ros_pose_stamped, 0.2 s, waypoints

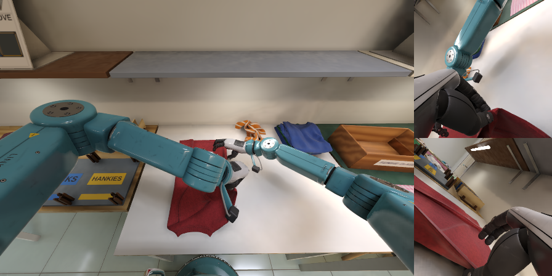R 569 -68 812, 22 45 -87, 38 78 50, 55, tips 15 12 124, 21 82 125, 4 82 126. L 357 -83 914, 1 0 -100, -64 77 0, 0, tips 15 -43 122, 16 -57 125, 4 -54 123. Base. Head 0 46. Camera 159 0 1339, 70 0 -72, 0 -100 0
right_pose: {position: {x: 0.5694, y: -0.0678, z: 0.8122}, orientation: {x: 0.219, y: 0.941, z: 0.253, w: 0.056}}
right_gripper: {position: 0.0551}
right_thumb: {thumb_x: 0.0151, thumb_y: 0.0118, thumb_z: 0.1243}
right_index: {index_x: 0.0212, index_y: 0.0815, index_z: 0.1254}
right_middle: {middle_x: 0.0038, middle_y: 0.0822, middle_z: 0.1257}
left_pose: {position: {x: 0.3573, y: -0.0834, z: 0.9140}, orientation: {x: -0.342, y: 0.940, z: 0.000, w: 0.003}}
left_gripper: {position: 0.0000}
left_thumb: {thumb_x: 0.0149, thumb_y: -0.0431, thumb_z: 0.1220}
left_index: {index_x: 0.0164, index_y: -0.0568, index_z: 0.1246}
left_middle: {middle_x: 0.0036, middle_y: -0.0539, middle_z: 0.1233}
base: {forward: 0.0000, left: 0.0000, turn_left: 0.000}
head: {pan: -0.001, tilt: 0.799}

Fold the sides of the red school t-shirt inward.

right_pose: {position: {x: 0.5803, y: -0.0587, z: 0.8122}, orientation: {x: 0.215, y: 0.942, z: 0.253, w: 0.054}}
right_gripper: {position: 0.0556}
right_thumb: {thumb_x: 0.0152, thumb_y: 0.0114, thumb_z: 0.1242}
right_index: {index_x: 0.0211, index_y: 0.0823, index_z: 0.1254}
right_middle: {middle_x: 0.0038, middle_y: 0.0823, middle_z: 0.1256}
left_pose: {position: {x: 0.3574, y: -0.0833, z: 0.9140}, orientation: {x: -0.342, y: 0.940, z: 0.000, w: 0.003}}
left_thumb: {thumb_x: 0.0192, thumb_y: -0.0659, thumb_z: 0.1107}
left_index: {index_x: 0.0195, index_y: -0.0383, index_z: 0.1166}
left_middle: {middle_x: 0.0043, middle_y: -0.0479, middle_z: 0.1202}
head: {pan: -0.001, tilt: 0.796}
